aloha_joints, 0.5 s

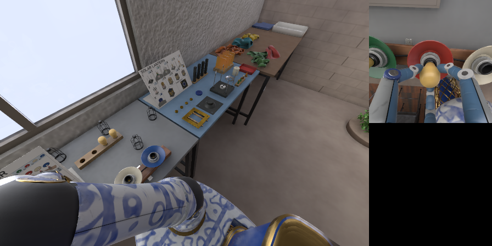R joints -79 29 -51 125 36 40 120, 358 216 948, 1 1 -100, -44 -90 -1, 35, tips 0 -26 146, 21 12 146, -23 13 146. Torso joints 581. Base. Camera -11 91 1602, 40 -51 -76, -78 -62 0
[-1.381, 0.508, -0.887, 2.185, 0.622, 0.705, 2.094, 0.24, 0.000, -0.026, 0.146, 0.021, 0.012, 0.146, -0.023, 0.013, 0.146, 0.581, 0.000, 0.000, 0.000]

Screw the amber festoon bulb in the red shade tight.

[-1.568, 0.670, -1.153, 2.187, 0.863, 0.844, 2.881, 0.14, 0.000, -0.015, 0.142, 0.008, 0.007, 0.140, -0.009, 0.003, 0.139, 0.580, 0.000, 0.000, 0.000]
